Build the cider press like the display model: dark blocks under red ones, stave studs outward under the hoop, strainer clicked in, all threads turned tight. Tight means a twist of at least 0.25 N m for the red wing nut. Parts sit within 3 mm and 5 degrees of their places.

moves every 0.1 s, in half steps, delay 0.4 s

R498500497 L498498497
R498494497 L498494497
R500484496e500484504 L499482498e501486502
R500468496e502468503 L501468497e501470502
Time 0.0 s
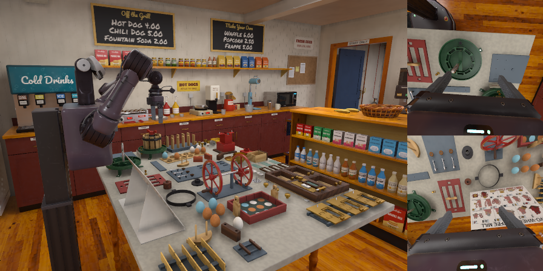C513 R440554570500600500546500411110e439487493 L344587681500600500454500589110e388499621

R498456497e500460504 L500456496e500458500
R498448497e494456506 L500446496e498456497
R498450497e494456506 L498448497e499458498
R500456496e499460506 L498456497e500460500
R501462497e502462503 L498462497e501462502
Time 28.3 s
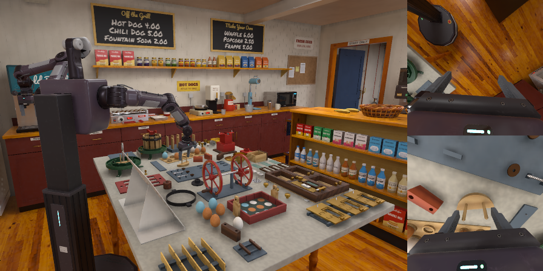C513 R463644688485598512437500422074e447534618 L212558662500600500404500527110e285471653

R501498497500500500460
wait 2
R498498497500500500460
R498498497500500500490
R498498497500500500490
R498498497500500500490
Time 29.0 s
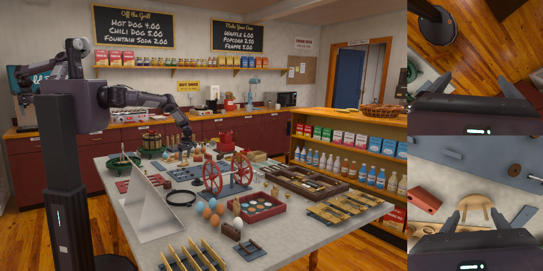C513 R463644688485598512437500422066e447535619 L212558662500600500404500527110e285471653

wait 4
R500474496
R498444497
R495412496500504500500
R488392496498510501500
R477382493495520503500
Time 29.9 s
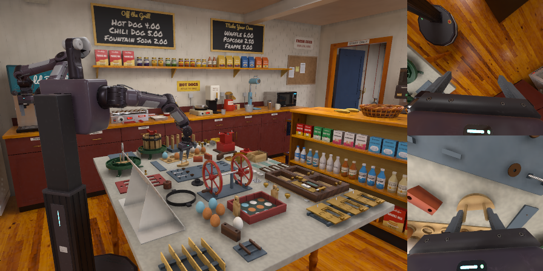C513 R463644688485598512437500422055e447535619 L212558662500600500404500527110e285471653

R466382490492530502500
R453384492489544502500
R438390491487556501500
R422402487484570501500
R409418486484582501500e488464507
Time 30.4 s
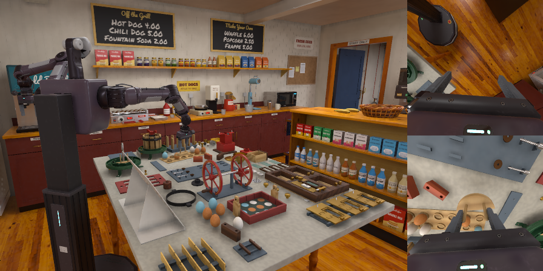C513 R460620688486598512431499428055e454520612 L212558661500600500404500527110e285471653

R403436484484588501500e482466516
R403452484484590501500e476478526
R402466483485590498500e473490533
R401474484486592497500e469496541
R401482484488594496500e461484543
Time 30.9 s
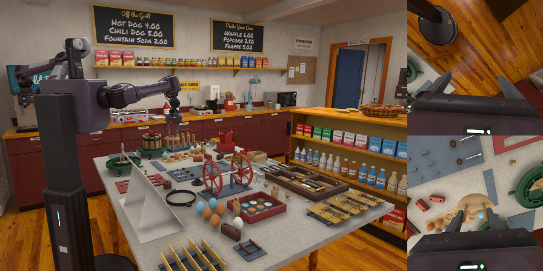C513 R442593685491599507403492478055e455508608 L212558662500600500404500527110e285471653

R401490484489594493500e447464544
R402494483490594492500e440460544
R401496484492594491500e436468544
R401498484492596491500e429470544
R401498484494596490500e418466542
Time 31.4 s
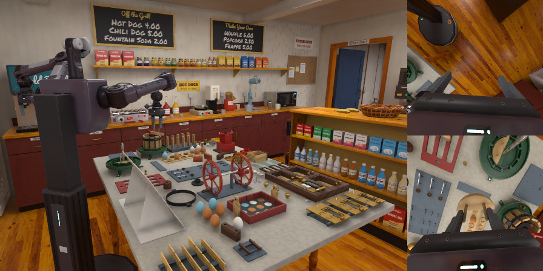C513 R415583682496600499421497561055e448503616 L212558662500600500404500527110e285471653

R400500482494598487500e408464538
R399500480495598484500e403472534
R400504482497596483500e401482530
R405522483499592484500e407502532
R415540484501582483500e416522531
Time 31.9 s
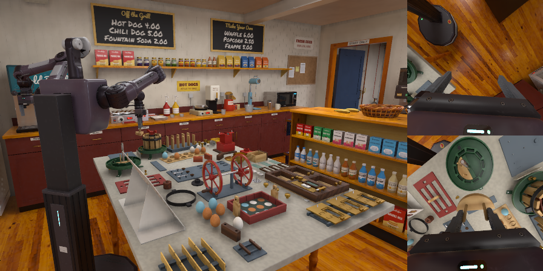C513 R387583678502600492499508600055e429493627 L212558662500600500404500527110e285471653

R440564487500560488500e437546532
R465582493500538493500e461560529
R486588497501520497500
R498588497
R502586496
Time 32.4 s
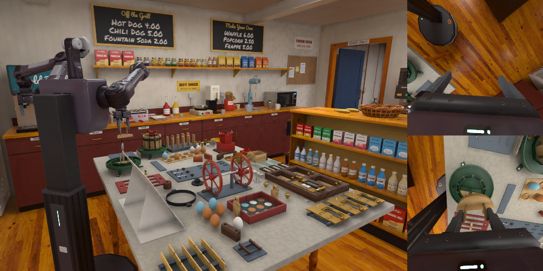C513 R360588674509598484577503564055e404490635 L212558662500600500404500527110e285471653

R501584494
R500570496
R501550497
R502524499e498528504
R502506496
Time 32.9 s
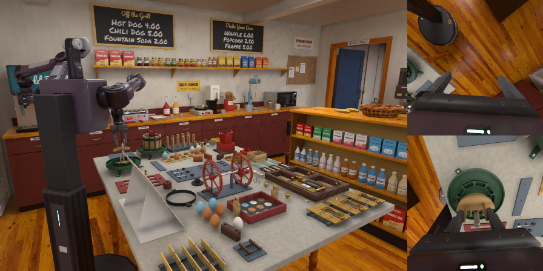C513 R355612673509598482587501549055e398506642 L212558662500600500404500527110e286471653

hold
R502498496
hold
hold
hold
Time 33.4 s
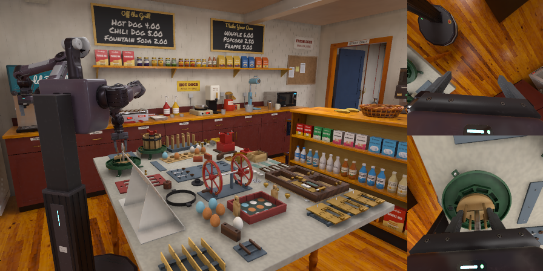C513 R355624673509598483587501549055e396516643 L212558662500600500404500527110e286471653

hold
hold
R505498497
hold
hold
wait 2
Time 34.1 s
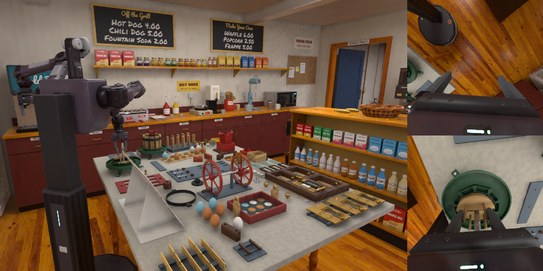C513 R355624673509598483587501549055e396516643 L212558662500600500404500527110e285471653

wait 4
R505504492502500499500
R507508489
R506510491
R504508495
R503506498
R502506499
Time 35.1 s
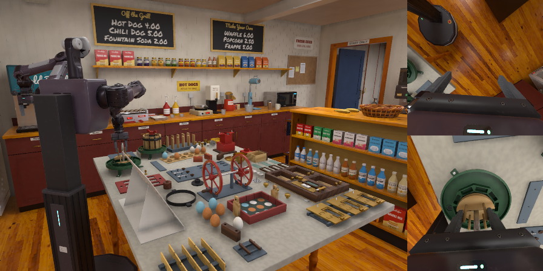C513 R355625673510598483587500549055e397516643 L212558662500600500404500527110e285471653

R499506498
R499504498
R501504497
R501508497
R501510497
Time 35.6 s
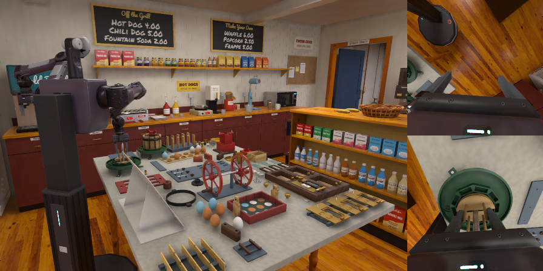C513 R356627672510598483587500549055e397517643 L212558662500600500404500527110e285471653

R502510496
R503510498e501524502
R503510498
R502506496
hold
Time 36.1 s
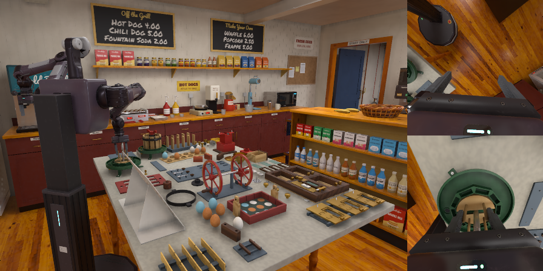C513 R356630672510598483587500549055e396519643 L212558662500600500404500527110e285471653

hold
R501500497500500500510
hold
hold
hold
R502500496
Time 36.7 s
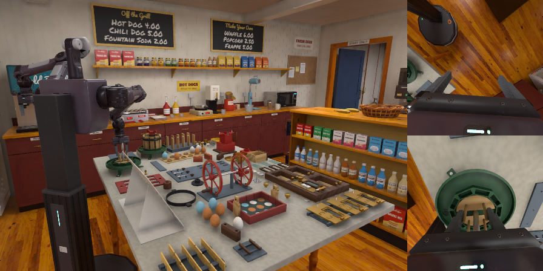C513 R356632672509598483587500549055e397522643 L212558662500600500404500527110e286471653

hold
R502494496
R501474497
R501450497
R501422497
R504402495500500500467
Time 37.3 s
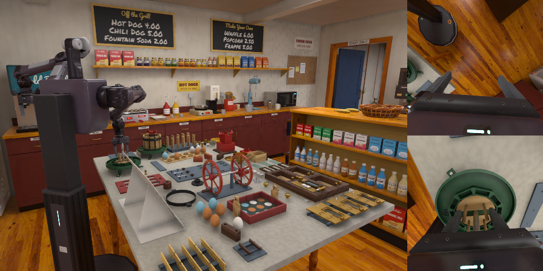C513 R356632672509598483587500549065e397522643 L212558662500600500404500527110e286471653

R509398492501492502500e523432488
R519406486500478504500e521414480
R536424475498456508500e535420473
R553448465498436513500e558442469
R568474458499420514500e577462464
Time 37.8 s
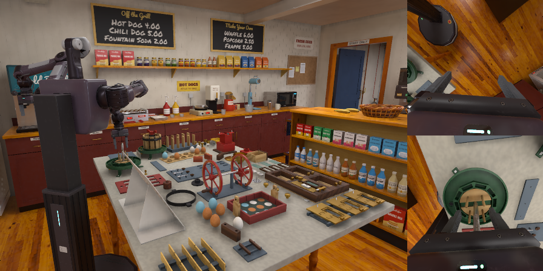C513 R356616672509598484587500549065e401513642 L212558662500600500404500527110e286471653

R578492454501408516500
R580506451502404515500
R577514450503402512500
R574526449502404511500
R571538451504408510500e573520458
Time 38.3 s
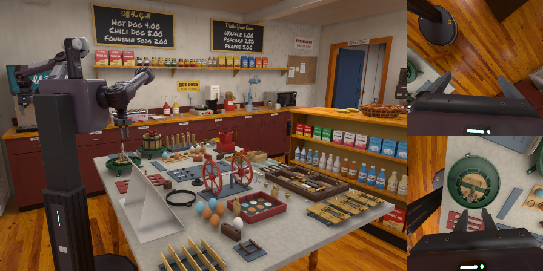C513 R367598665507599488554506584032e416494634 L212558662500600500404500527110e285471653

R565548457505416509500e571546463
R560558463503428505500e567564468
R548564471504442502500e555572475
R536566475504454502500e543572478
R528566480504464502500e534572479
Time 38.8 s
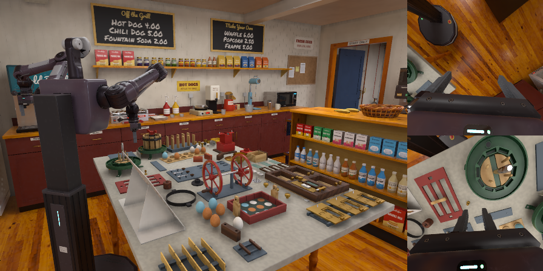C513 R388604652503600495466506594032e437492621 L212558661500600500404500527110e285471653

R521566485503474501500e526572484
R515564491501482502500e515568491
R512564493501486502500e509566492 Le501500502
R507562493502490499500e502554499
R504556495e494536509
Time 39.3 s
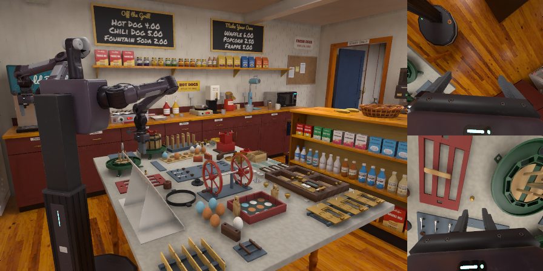C513 R400622645500600499423501564032e452511613 L212558662500600500404500527110e285471653

R501548497501498502500
R501538497
R501522497
hold
hold
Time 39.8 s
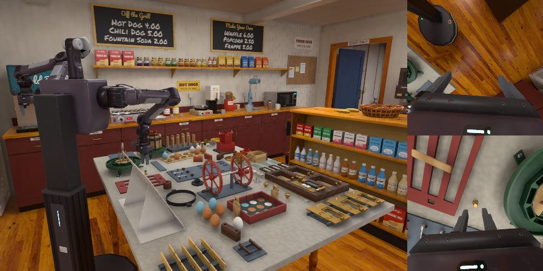C513 R403639643500600499416501554032e454526612 L212558662500600500404500527110e285471653

hold
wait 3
R500500500
hold
hold
hold
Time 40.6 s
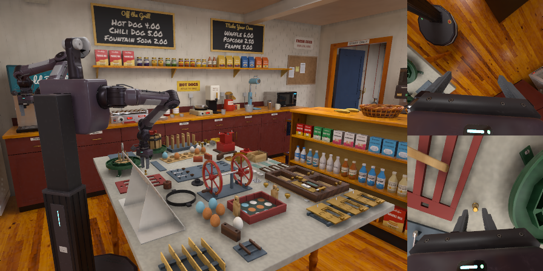C513 R403645643499600500416500554032e453529612 L212558662500600500404500527110e285471653

R499518498502500499500
R497538499e490532506
R499544498e489542502
R502538499500500500500e493534500
R501520497
R501504497
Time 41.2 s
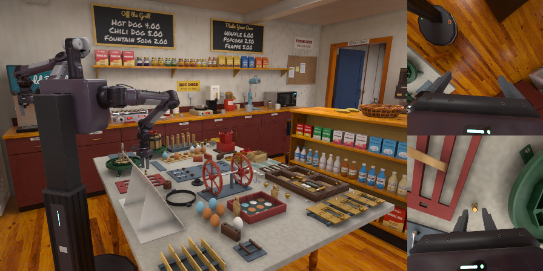C513 R402646644500600500416500554032e452530613 L212558662500600500404500527110e285471653

hold
R501500497500500500468
hold
hold
hold
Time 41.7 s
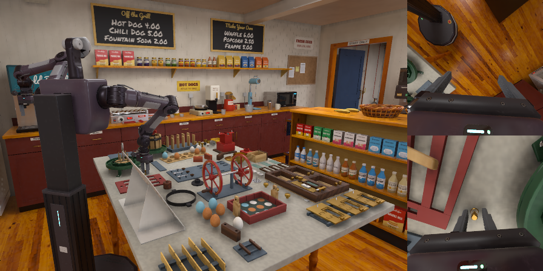C513 R402654644500600500416500554032e451537613 L212558662500600500404500527110e285471653

hold
hold
hold
hold
R500472500
R499442498502498499500
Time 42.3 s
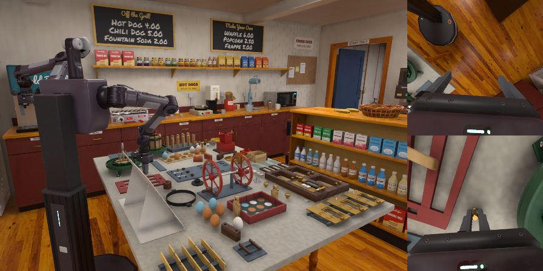C513 R402655644500600500416500554013e451537613 L212558662500600500404500527110e285471653

R493414500500488500500
R481396500500476500500
R463388504500456500500e492438517
R445392506499434498500
R426408510499414498500
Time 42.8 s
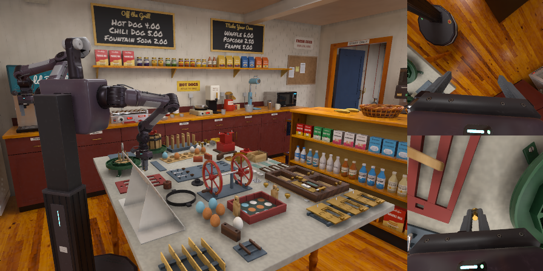C513 R402646644500600500415500552012e452534612 L212558662500600500404500527110e285471653

R416430512499400498500
R411452512500396500500e432462561
R413468511498396501500e430468557
R413480511498396501500e425476553
R413490511501396502500e417480549
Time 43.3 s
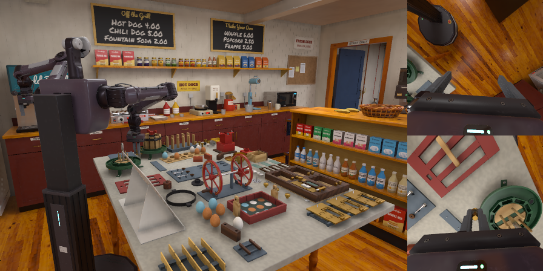C513 R387618646500600501400500495012e449518617 L212558662500600500404500527110e285471653

R414500513501394502500
R414506513501394502500
R416522512500396500500
R419536510500402500500
R434552508501420502500
